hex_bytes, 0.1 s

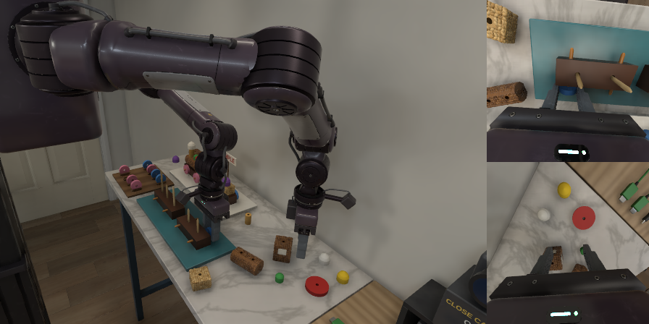R 165 517 626, 0 100 0, -21 0 -98, 57. L -65 571 728, 0 100 0, -57 0 82, 32. Base. Camera 604, 2 43 90, 100 -4 0

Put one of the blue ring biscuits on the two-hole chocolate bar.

8008008008008008007A38008008008008008008B5800800800
